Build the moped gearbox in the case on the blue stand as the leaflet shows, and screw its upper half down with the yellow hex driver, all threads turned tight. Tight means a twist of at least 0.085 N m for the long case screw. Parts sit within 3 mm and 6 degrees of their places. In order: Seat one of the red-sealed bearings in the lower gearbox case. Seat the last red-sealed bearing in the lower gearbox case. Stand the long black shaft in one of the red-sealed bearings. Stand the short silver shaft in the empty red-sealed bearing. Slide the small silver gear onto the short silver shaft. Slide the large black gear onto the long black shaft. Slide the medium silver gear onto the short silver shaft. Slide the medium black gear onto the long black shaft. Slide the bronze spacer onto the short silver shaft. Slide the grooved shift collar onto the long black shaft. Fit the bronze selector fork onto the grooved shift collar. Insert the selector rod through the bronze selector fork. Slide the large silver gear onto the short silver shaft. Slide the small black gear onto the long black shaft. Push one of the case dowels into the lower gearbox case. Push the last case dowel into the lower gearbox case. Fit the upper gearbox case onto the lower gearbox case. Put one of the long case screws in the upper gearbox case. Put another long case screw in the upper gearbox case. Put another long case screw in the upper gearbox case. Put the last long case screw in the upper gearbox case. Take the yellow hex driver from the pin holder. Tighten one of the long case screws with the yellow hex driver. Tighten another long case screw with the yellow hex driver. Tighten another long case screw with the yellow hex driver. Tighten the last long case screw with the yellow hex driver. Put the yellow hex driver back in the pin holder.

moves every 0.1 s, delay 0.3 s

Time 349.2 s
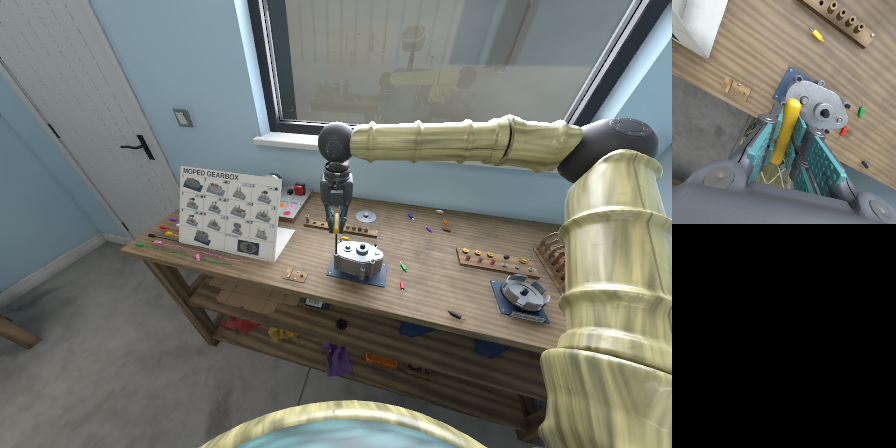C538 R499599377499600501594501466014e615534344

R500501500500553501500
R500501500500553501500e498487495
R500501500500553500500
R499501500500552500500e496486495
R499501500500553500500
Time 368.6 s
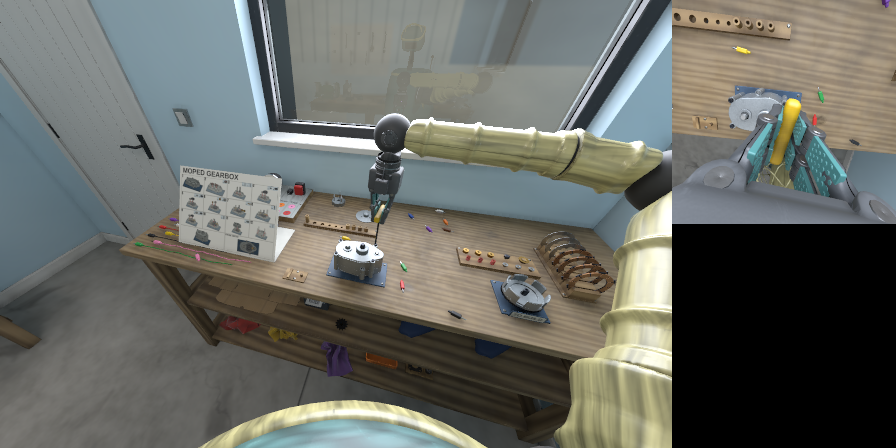C538 R532597385500600500596500473014e639544330

R499501500500469500500
R499502500500483500500
R500504499
R500504499
R500504500
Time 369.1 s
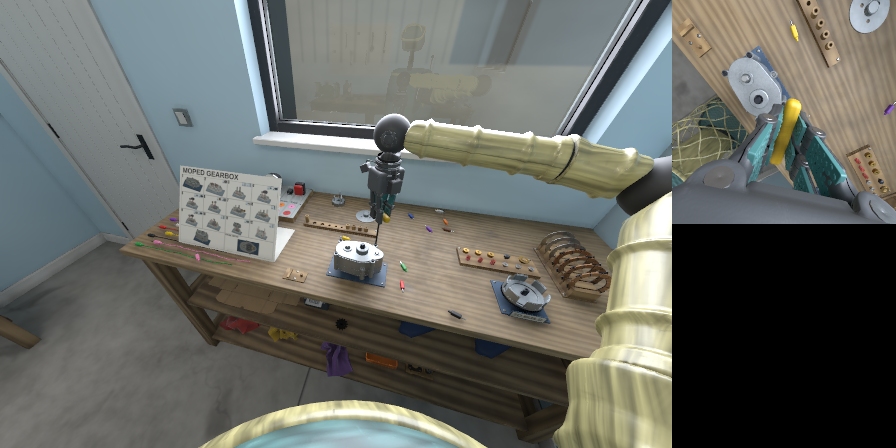C538 R532598385499600500587501549014e639547330

R500504500500500500500
hold
hold
R500503500500522500500e500500500
R500502500500543500500
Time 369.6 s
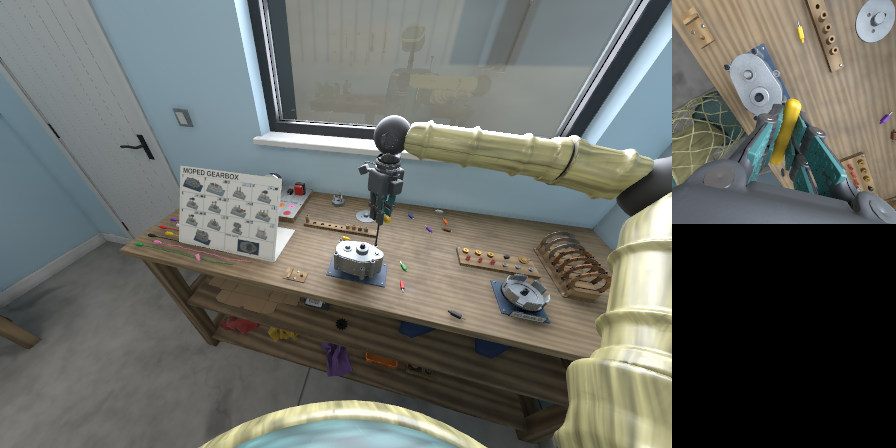C538 R532598385499600501585500552014e639547330

R500502500499550500500e499495499
R500502500499552500500
R500502500500552500500e499495499
R500502500500552500500
R500502500500552501500e500495498
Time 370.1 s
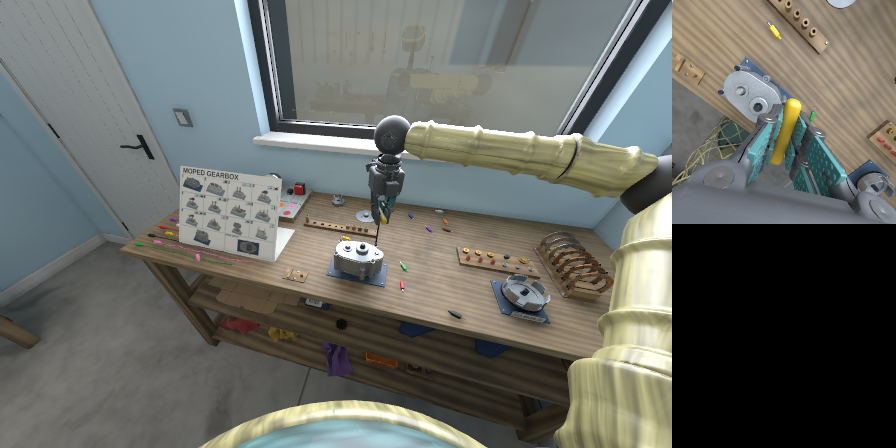C538 R532598385499600500600501496014e639544330

R499502500500552501500
R499502500500552500500e499493498
R499502500500552500500
R499503501500552501500e499493498
R499503501500552501500
